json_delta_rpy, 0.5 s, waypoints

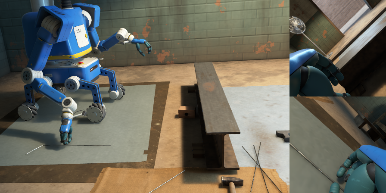R 201 -518 8, 1 -14 -99, 7 -99 14, 7, tips 18 31 106, 18 62 108, 6 44 74. L 469 290 326, 38 3 -93, -92 -8 -38, 28, tips 15 -25 125, 21 -68 125, 4 -68 125. Base. Camera 1031 -1872 784, -25 91 -33, 97 24 -8

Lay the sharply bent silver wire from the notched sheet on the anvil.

{"right": {"position": {"x": 0.4, "y": -1.4, "z": -10.7}, "thumb": {"thumb_x": -0.1, "thumb_y": -0.2, "thumb_z": 0.0}, "index": {"index_x": 0.0, "index_y": -0.4, "index_z": 0.2}, "middle": {"middle_x": -0.1, "middle_y": 0.1, "middle_z": 0.4}}, "left": {"position": {"x": -0.1, "y": 0.1, "z": 0.1}, "thumb": {"thumb_x": 0.2, "thumb_y": 0.0, "thumb_z": -0.8}, "index": {"index_x": 0.0, "index_y": -0.1, "index_z": 0.0}, "middle": {"middle_x": 0.0, "middle_y": -0.2, "middle_z": 0.1}}}
